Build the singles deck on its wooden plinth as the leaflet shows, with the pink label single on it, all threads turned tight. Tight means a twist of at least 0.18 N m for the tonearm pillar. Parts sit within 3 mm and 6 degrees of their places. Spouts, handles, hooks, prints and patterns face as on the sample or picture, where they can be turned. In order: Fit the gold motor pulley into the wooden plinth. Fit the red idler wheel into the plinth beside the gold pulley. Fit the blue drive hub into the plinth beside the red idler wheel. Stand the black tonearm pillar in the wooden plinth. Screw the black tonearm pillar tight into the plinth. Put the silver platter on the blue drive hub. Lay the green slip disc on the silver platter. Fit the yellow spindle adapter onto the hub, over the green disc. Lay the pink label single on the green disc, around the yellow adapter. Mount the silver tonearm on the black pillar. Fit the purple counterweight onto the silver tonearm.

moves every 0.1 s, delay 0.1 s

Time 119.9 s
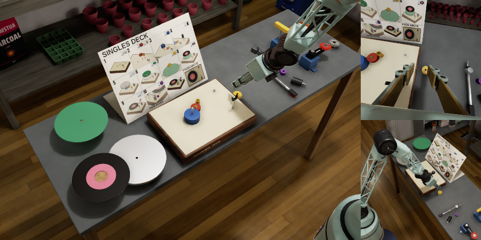C550 R570771532466585541578502562050e623596446

R542506519505491506500
R541506518505491506500
R541506518505491507500
R542507519505491507500
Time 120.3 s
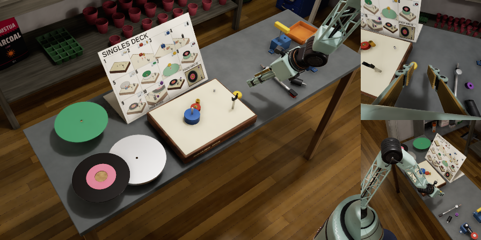C550 R588773539453578541568503573050e639600458

R542507518505492508500
R541506517506492509500
R541506517506492510500
R544507519507492510500
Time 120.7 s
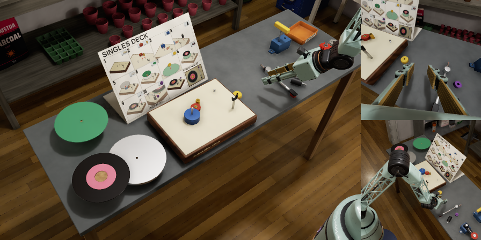C550 R605776546440569540558504581050e657607471

R546507520507492510500
R548508521507493510500
R550508522507496508500
R548508521506499506500
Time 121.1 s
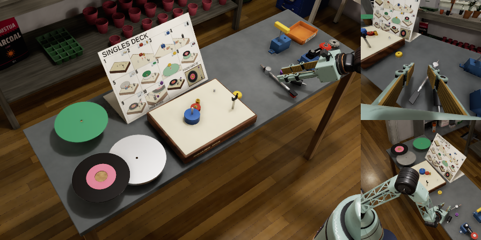C550 R624779553427556538548503588050e679619483

R541508520504502503500
R529508516502503501500
R515506509501503500500
R506504504
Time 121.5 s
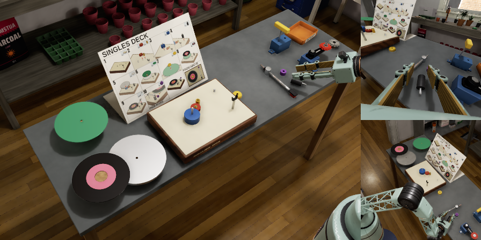C550 R642782560423550541547500588050e695629489

R501503502500502499500
hold
hold
hold
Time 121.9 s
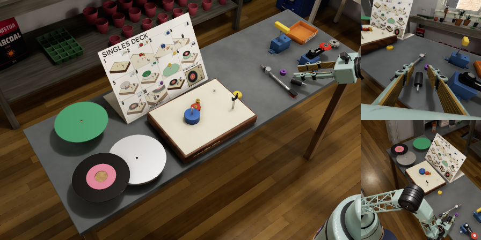C550 R643783561424550542549500587050e696630489

hold
hold
R499507500
R499515500
R499526500
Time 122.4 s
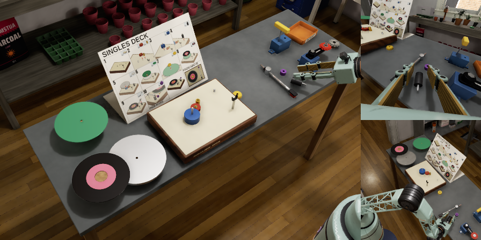C550 R643784561425550542549500587050e696630489

R499529500
R499524500
R499514500
R500505499
